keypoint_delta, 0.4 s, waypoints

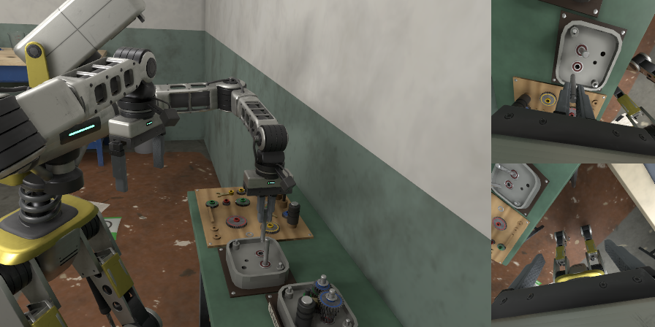R -189 333 689, 0 100 0, -37 0 -93, 110. L 75 502 824, -1 100 0, -97 -1 -22, 11. Base. Camera 621, 2 40 92, 100 -5 0

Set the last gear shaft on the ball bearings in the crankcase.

R500500500 L497511481512499501491499497 B500500500
